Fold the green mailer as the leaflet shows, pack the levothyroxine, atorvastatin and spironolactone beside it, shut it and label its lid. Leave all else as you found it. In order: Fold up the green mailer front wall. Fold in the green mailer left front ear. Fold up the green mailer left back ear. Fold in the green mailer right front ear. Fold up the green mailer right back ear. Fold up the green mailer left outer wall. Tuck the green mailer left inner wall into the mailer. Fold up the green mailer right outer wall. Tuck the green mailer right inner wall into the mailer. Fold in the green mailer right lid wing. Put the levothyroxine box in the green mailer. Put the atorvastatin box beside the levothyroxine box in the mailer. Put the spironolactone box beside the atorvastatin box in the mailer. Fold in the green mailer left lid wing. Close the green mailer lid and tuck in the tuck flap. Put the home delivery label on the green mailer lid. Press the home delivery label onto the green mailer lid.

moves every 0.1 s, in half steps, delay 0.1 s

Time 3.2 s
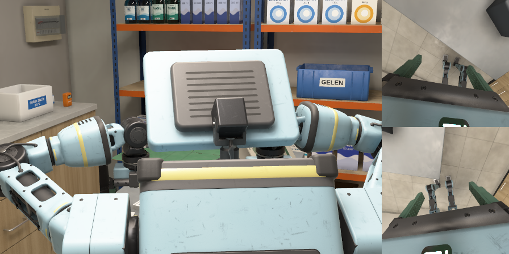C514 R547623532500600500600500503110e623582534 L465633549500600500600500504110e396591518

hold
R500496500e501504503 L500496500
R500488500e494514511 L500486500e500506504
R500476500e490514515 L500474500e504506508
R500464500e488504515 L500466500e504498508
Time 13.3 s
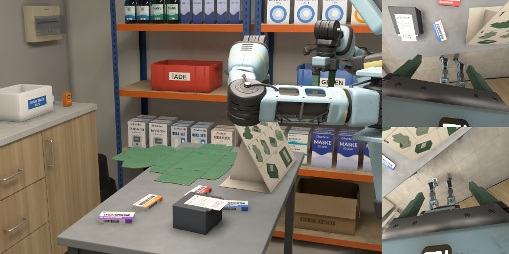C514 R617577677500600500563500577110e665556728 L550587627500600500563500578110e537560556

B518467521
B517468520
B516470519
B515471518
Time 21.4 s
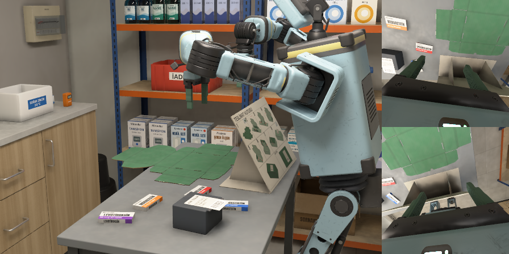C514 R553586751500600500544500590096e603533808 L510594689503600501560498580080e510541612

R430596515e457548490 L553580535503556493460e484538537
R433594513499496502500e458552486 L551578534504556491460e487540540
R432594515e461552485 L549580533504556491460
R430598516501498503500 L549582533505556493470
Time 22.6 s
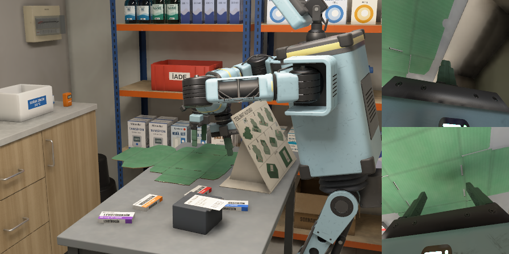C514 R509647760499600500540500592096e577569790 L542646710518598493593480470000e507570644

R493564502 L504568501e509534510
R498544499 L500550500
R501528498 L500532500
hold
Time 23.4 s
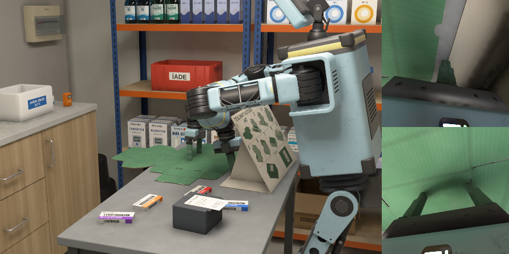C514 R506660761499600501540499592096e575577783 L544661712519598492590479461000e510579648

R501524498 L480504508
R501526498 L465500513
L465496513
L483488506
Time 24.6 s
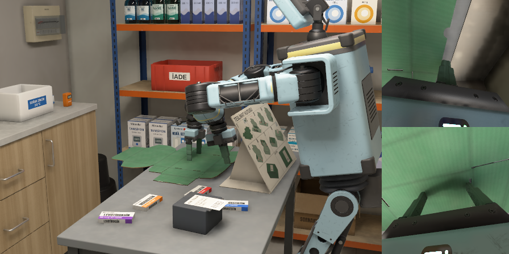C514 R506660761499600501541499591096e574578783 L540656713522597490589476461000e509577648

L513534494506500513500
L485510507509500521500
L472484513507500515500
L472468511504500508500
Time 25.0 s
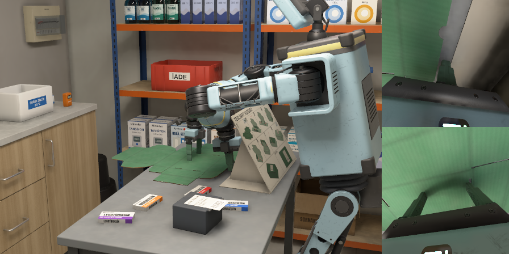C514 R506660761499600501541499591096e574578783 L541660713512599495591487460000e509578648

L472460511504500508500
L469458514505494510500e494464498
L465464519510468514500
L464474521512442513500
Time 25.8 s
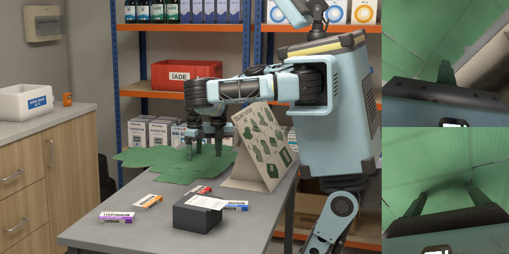C514 R506660761499600501541499591096e574578783 L529647719502600508600497510000e507570644

L474496518504446489500e498502493
L474500518502446490500e501506498
L474502518502446490500e500510500
L472504517502442490500e500510500
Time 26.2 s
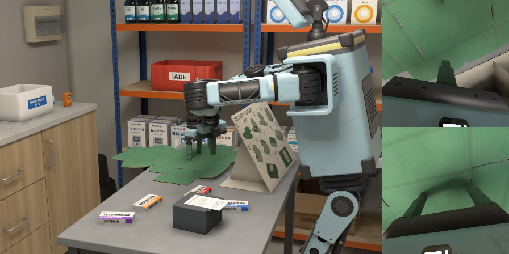C514 R506660761499600501541499591096e574578783 L523646723505599513586489549000e507572642

L463516520501426485500e502518501
L452524525502414484500e506524502
L456534520504438484500e505530498
L467540513509470488500e505530493
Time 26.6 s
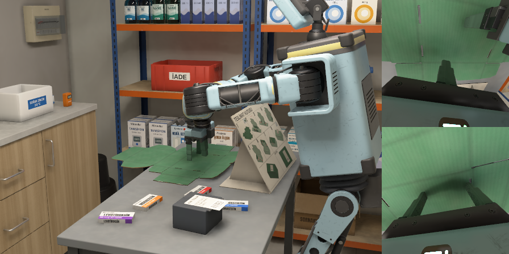C514 R506660761499600501541499591096e574578783 L515650727508598518546481587000e508575643

L478538509
L485530507
L494518504502500501500
L497508501
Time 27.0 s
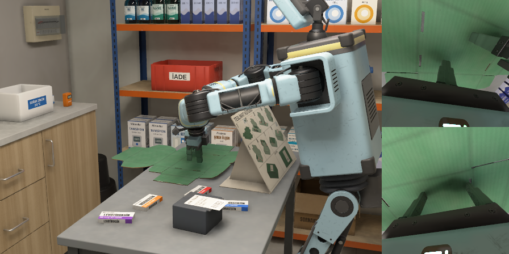C514 R506660761499600501541499591096e574578783 L511657729510597522538476589000e509581643

hold
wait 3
L495504502
L494504504
hold
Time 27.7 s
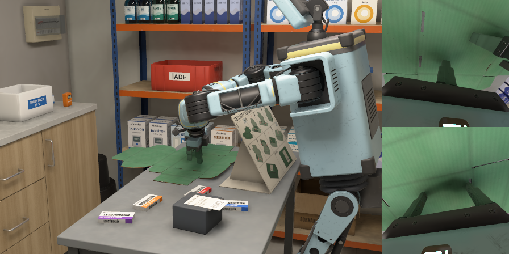C514 R506660761499600501541499591096e574578783 L511657729509597523538475589000e509581643

hold
hold
R503528499 L521484491497534503500
R503530499 L541466481493570506500
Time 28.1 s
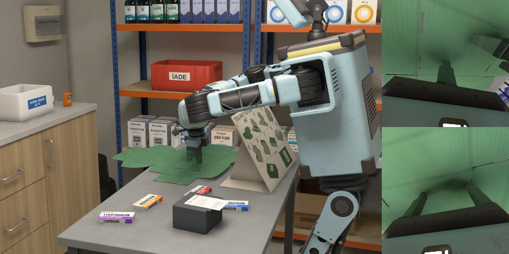C514 R506660761499600501541499591096e574578783 L511657729510597522541476588000e509582643

L545458476493580508500
L543464476493580506500e495466509
L548482473495582502500
L554500471496584499500
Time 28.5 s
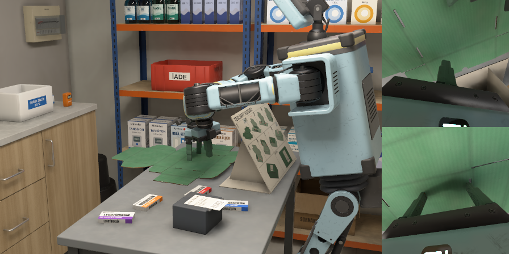C514 R506660761499600501541499591096e574578783 L524648723515599508589483541000e508575644

L554508469498584495500
L552508470500584496500e502500507
L549510471500582496500e502498511
L547512473500578496500e503502514
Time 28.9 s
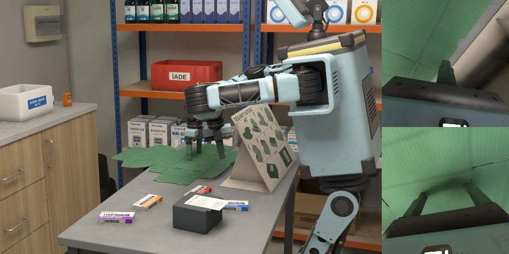C514 R506660761499600501541499591096e574578783 L536650716519598496596481480000e508575645

L538526478499548497500e503512510
L529540485e505520504
L514546492
L500542500
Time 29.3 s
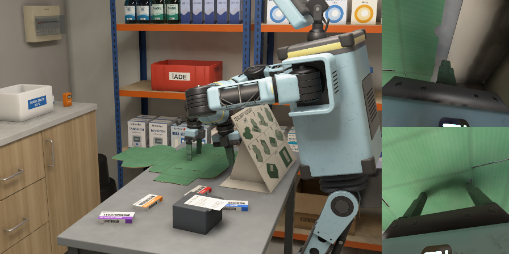C514 R506660761499600501541499591096e574578783 L543656712518598492589480460000e509578647

L492530505504500508500
L485514507507500515500
L479504511507500515500
L476502512505500510500
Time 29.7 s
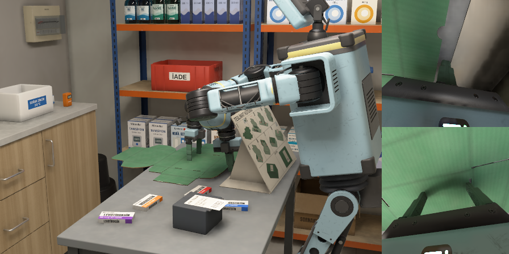C514 R506660761499600501541499591096e574578783 L542661712511599495590488459000e510580647

L480496508
L485488505
L482478508501498503500
L477470511502498505500
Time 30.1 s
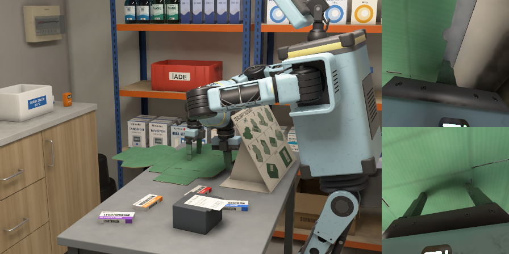C514 R505660761498600501541499591096e574578783 L539658714508600496591491459000e509578647

L472464513505500508500
L464462516506500513500
L456466520506500513500
L453474523506498513500e495472502
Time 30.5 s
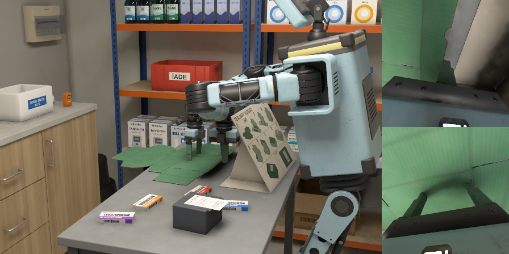C514 R505660761498600501541499591096e574578783 L534650716501600499591499459000e508573647

L466488517505498508500
hold
L486506508501500503500
hold
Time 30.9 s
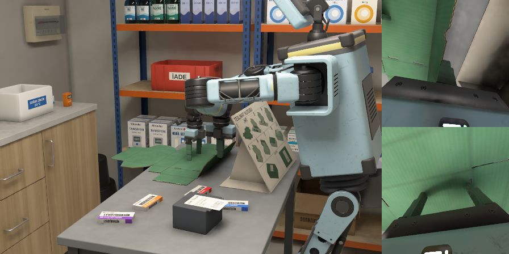C514 R505660761498600501541499591096e574578783 L531648717498600502591503459000e508570647

hold
hold
L492506504503470497500
L492506504508440495500
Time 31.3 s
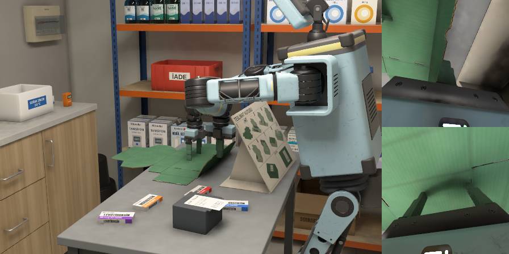C514 R505660761498600501541499591096e574578783 L530648718498600503594503467000e508571646

L482502508507434492500
L472498511507440488500
L465496515507444488500e498506482
L467496515507444488500e499504485
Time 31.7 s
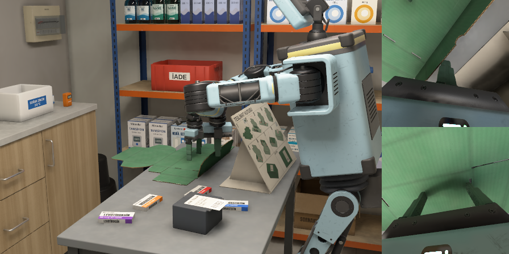C514 R505660761498600501541499591096e574578783 L528647720503600508600497507000e507574643

L467498515504444489500e500506489
L469502514502444490500
L469502514499444491500
L465506515500440489500
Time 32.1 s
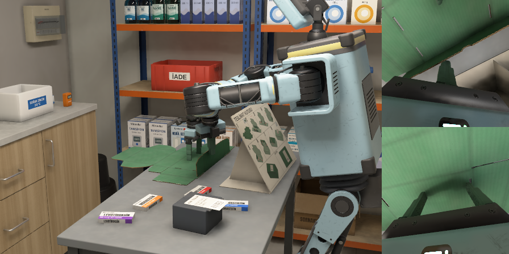C514 R505660761498600501541499591096e574578783 L523646723506599513588488546000e507575641

L454516519500422487500
L447528521500412483500e505522504
L453538519504436484500
L461542513508468490500
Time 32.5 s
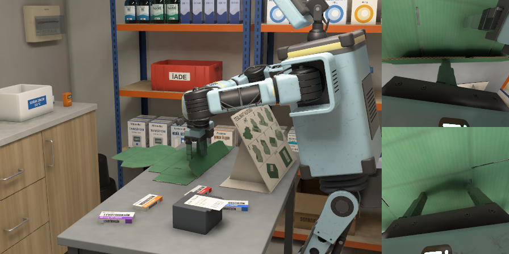C514 R505660761498600501541499591096e574578783 L514650727509598518549480585000e508579642

L471542508506486496500
L474546505
L477544504
hold
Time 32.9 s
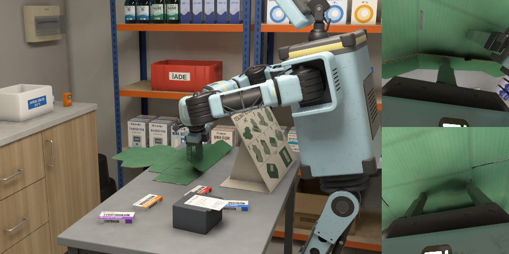C514 R505660761497600502541499591096e574578783 L512653729511597523541475588000e509583641

hold
hold
hold
hold
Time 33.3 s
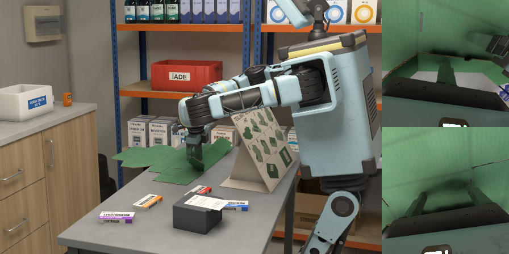C514 R505660761498600502541499591096e574578783 L511654729510597523540475588000e509583642

hold
hold
L492516499498500499500
hold
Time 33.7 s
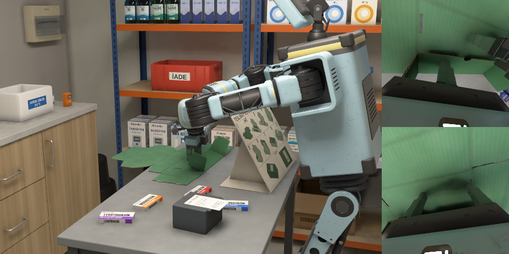C514 R505660761498600501541499591096e574578783 L510656729510597523540475588000e509584642

hold
L499496487
L507476475
L527462467
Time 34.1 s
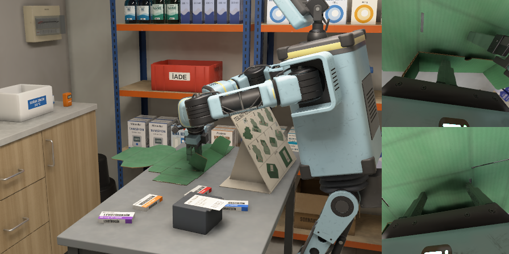C514 R505660761498600501541499591096e574578783 L511654728510597523541475588000e509584641

L550458470e490472469
L565476469
L569500464494500500500
L558532443468502494500
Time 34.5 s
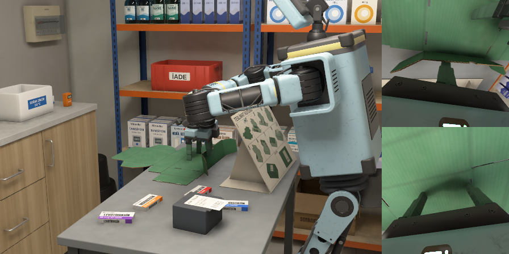C514 R505660761499600501541499591096e574578783 L525647719510597521540477589000e507579633

L535552423441504491500
L506552417437506496500
L479542419450508503500e503496527
L451524443474504507500
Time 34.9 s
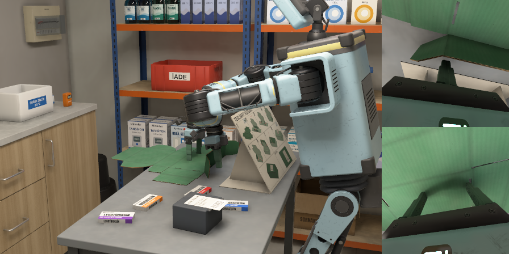C514 R505660761499600501541499591096e574578783 L529656704512598484543509590000e508580639

L431510472499502515500
L425506489521514518500
L429504501534532517500
L437502515531560509500e496486454
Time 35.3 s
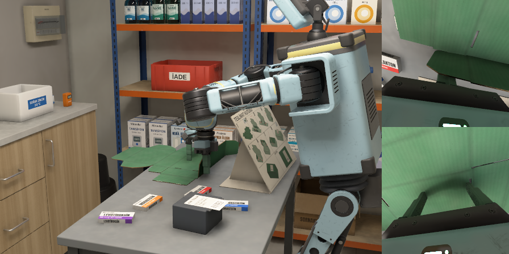C514 R505660761499600501541499591096e574578783 L515658698499599488549511586000e507578634

L447502527521582501500e498486482
L456502539513574499500e499494502
L466502545511552498500e501502515
L480502552514510492500e500510522
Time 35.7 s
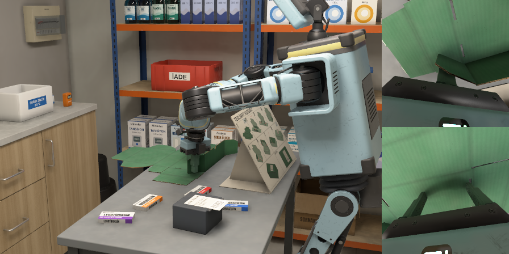C514 R505660761499600501541499591096e574578783 L504658704496600505586501551000e507575628

L490502560515468489500
L507504562513444488500
L518502560509432486500
L532502551505434487500
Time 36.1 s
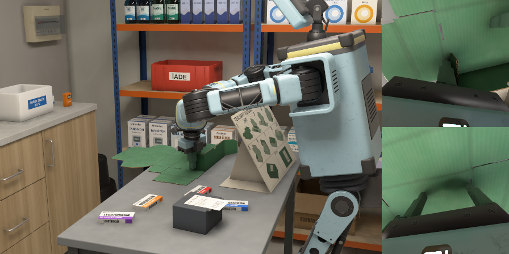C514 R505660761499600501541499591096e574578783 L504658716501599515570489571000e507579634

L543502540502446490500e506508530
L550504527500466494500
L551504517
L536504507
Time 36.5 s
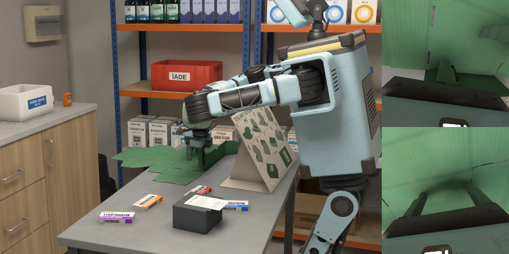C514 R505660761499600501541499591096e574578783 L514658724502599517541484590000e509581640

L507500503
L468480499
L427456496
L392464485495500502500
